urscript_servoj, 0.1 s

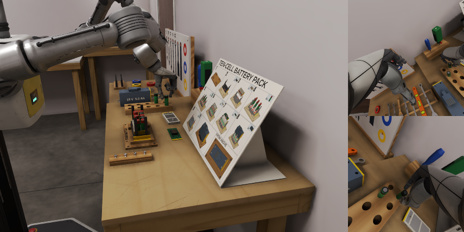R joints 105 19 -94 76 -105 56 -111, 629 175 71, 0 0 -100, 94 34 0, 13, tips 15 30 134, 17 72 135, 7 47 80, -11 43 71. L joints 58 78 -13 123 82 -103 52, 560 368 326, 0 0 -100, -100 0 0, 104, tips 9 10 133, 25 -112 135, 6 -113 135, -11 -113 131. Torso joints 639. Base. Camera 419 -1038 448, 18 91 -36, 98 -21 -2
servoj([1.8403, 0.3343, -1.6343, 1.3322, -1.8409, 0.9691, -1.9294]) # right
rq_move(222) # right
set_thumb([0.015, 0.030, 0.134]) # right
set_index([0.017, 0.072, 0.135]) # right
set_middle([0.007, 0.047, 0.080]) # right
set_ring([-0.011, 0.043, 0.071]) # right
servoj([1.0075, 1.3636, -0.2280, 2.1502, 1.4250, -1.7937, 0.9016]) # left
rq_move(0) # left
set_thumb([0.009, 0.010, 0.133]) # left
set_index([0.025, -0.112, 0.135]) # left
set_middle([0.006, -0.113, 0.135]) # left
set_ring([-0.011, -0.113, 0.131]) # left
set_torso([0.639])
set_base([0.000, 0.000, 0.0000])

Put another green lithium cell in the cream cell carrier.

rq_move(239) # right
set_thumb([0.016, 0.035, 0.134]) # right
set_index([0.017, 0.067, 0.135]) # right
set_ring([-0.011, 0.044, 0.070]) # right
set_base([0.000, 0.000, 0.0002])
